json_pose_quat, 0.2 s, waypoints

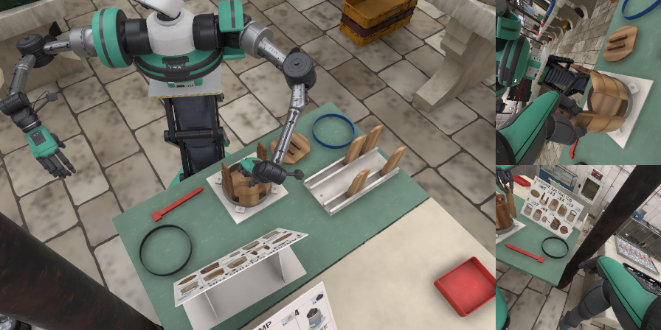R 372 -369 300, -7 15 -99, 91 42 0, 96, tips 15 -12 123, 21 106 124, 4 106 125, -13 107 122, -28 104 102. L 454 226 208, 8 -35 -93, 99 10 5, 9, tips 15 -35 125, 24 -59 126, 7 -60 125, -10 -43 56, -22 -42 51. Base. Camera 1087 218 1287, -54 0 -84, 6 100 -3
{"right": {"position": [0.372, -0.369, 0.300], "rotation": [0.070, -0.535, -0.841, -0.046], "gripper": 0.096, "thumb": [0.015, -0.012, 0.123], "index": [0.021, 0.106, 0.124], "middle": [0.004, 0.106, 0.125], "ring": [-0.013, 0.107, 0.122], "little": [-0.028, 0.104, 0.102]}, "left": {"position": [0.454, 0.226, 0.208], "rotation": [0.151, 0.663, 0.725, -0.106], "gripper": 0.009, "thumb": [0.015, -0.035, 0.125], "index": [0.024, -0.059, 0.126], "middle": [0.007, -0.060, 0.125], "ring": [-0.010, -0.043, 0.056], "little": [-0.022, -0.042, 0.051]}, "base": [0.000, 0.000, 0.000]}

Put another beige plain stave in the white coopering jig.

{"right": {"position": [0.371, -0.369, 0.300], "rotation": [0.069, -0.536, -0.840, -0.047]}, "left": {"position": [0.452, 0.201, 0.202], "rotation": [0.138, 0.741, 0.646, -0.123], "gripper": 0.000, "thumb": [0.018, -0.050, 0.120], "index": [0.023, -0.050, 0.124], "middle": [0.006, -0.053, 0.123], "ring": [-0.011, -0.042, 0.056]}, "base": [0.000, 0.000, -0.001]}
